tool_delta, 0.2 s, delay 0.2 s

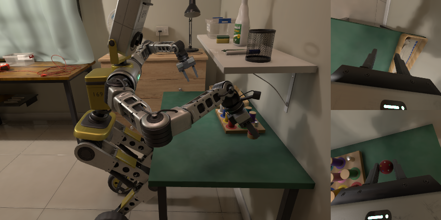R 322 424 705, 61 79 -3, -5 0 -100, 38. L 158 382 1306, 42 91 -2, 90 -42 -6, 49. Base. Camera 1212, -1 42 91, 100 3 0

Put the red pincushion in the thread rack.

R509438478498507503496 L500500500 B500500500
